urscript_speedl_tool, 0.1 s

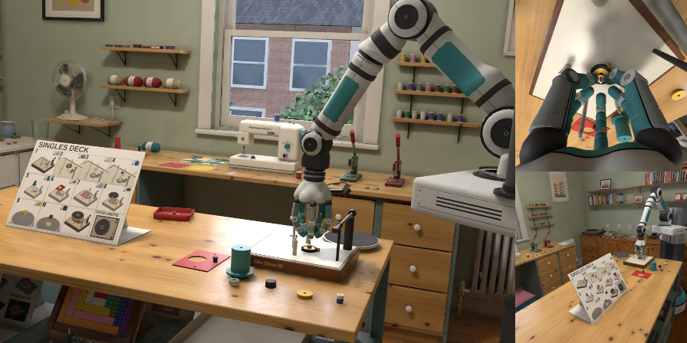R 172 444 1574, 0 100 0, -64 0 -77, 24, tips 0 -20 147, 19 -6 147, 12 16 147, -12 16 147, -20 -6 147. Base. Camera 538, 1 17 98, 100 -5 0

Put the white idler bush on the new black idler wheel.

speedl(in_tool([0.008, 0.001, -0.197, 0.00, 0.00, 0.00]), a=5)
rq_move(214)
set_thumb([0.000, 0.000, 0.000])
set_index([0.000, 0.000, 0.000])
set_middle([0.000, 0.000, 0.000])
set_ring([0.000, 0.000, 0.000])
set_little([0.000, 0.000, 0.000])
set_base([0.000, 0.000, 0.00])
